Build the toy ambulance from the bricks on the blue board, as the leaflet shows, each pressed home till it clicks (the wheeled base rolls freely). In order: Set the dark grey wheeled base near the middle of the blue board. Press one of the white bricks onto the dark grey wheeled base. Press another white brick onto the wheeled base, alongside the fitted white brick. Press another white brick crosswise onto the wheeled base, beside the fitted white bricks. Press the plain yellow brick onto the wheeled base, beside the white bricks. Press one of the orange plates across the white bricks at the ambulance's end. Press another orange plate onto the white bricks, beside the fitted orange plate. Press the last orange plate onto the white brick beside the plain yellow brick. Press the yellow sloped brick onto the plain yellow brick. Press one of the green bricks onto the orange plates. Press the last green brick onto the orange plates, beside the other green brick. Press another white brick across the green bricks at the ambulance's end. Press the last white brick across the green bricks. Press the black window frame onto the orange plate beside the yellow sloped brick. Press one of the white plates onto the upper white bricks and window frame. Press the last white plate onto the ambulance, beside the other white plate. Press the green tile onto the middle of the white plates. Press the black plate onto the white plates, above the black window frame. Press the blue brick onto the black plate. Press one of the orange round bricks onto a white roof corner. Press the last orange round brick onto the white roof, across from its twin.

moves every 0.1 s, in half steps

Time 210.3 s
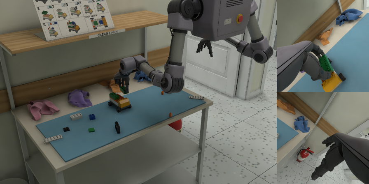C527 R612677746500600500440500580096t515488623i526605624m505606625r484606622l460602603e678652669 L476704667500600500544500410057t515490624i524418625m505418625r488458556l472461551e540658583

L456506529500470502500
L463508524500474502500
L473512517500480502500
L481514513500488500500
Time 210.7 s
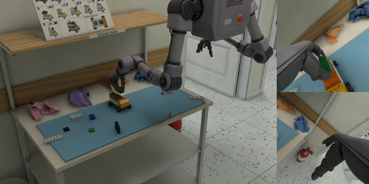C527 R612677746500600500440500580096t515488623i526605624m505606625r484606622l460602603e678652669 L469706671500600500557500418057t515490624i524418625m505418625r488458556l472461551e539660593

L491510506500494500500
hold
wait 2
Li498520497r500499499l501502503
hold
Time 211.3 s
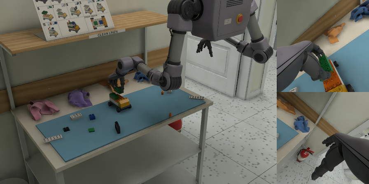C527 R612677746500600500440500580096t515488623i526605624m505606625r484606622l460602603e678652669 L468707672500600500560500420057t515490624i524418625m505418625r488458556l473461552e539660595

Ll501502503
hold
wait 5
L500506498
L500514498500502502500
